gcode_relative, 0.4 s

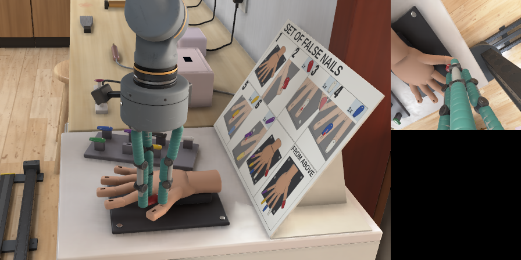R 74 -439 81, -1 1 -100, -99 -17 0, 22. Camera -639 -332 574, 86 -21 -46, -21 -98 6

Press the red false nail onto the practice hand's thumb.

G91 G1 X-3.7 Y2.6 Z-12.9 A0.0 B0.0 C0.0 S11.8
